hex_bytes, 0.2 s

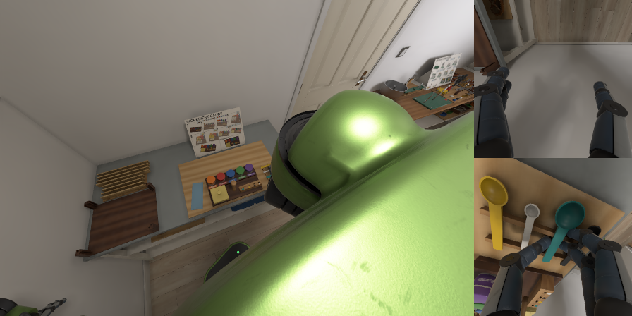R 259 996 548, -14 99 -10, 73 4 -68, 16, tips 0 -11 145, 12 29 147, -12 15 151. L -640 787 -178, -14 99 2, 25 6 -97, 126, tips 0 75 145, 12 -74 147, -12 -74 147. Base. Head -45 55. Camera 1030, 0 82 57, 100 0 0

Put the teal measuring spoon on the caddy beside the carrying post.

7F17F87A7800800800FD2800800800800800800800800800800800800800800800000800800800800800800800800800800800800800800
